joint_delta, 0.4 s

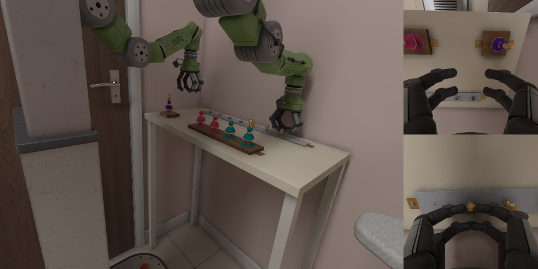R joints -5 33 16 39 146 107 62, 627 -145 19, 0 0 -100, 1 100 0, 12, tips 18 -14 130, 18 14 130, -18 6 130, -18 -5 130. L joints 10 -19 59 76 113 156 13, 447 261 123, 0 0 -100, 1 100 0, 45, tips 18 30 131, 18 -31 131, -18 -31 131, -18 31 131. Torso joints 835. Base. Camera -159 -523 257, 63 70 -32, 76 -65 7

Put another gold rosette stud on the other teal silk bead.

R500486522512486528487488t500505498i500492497m500491495r500509495 L500499500500500500500501t500500500i500500500m500500500r500500500
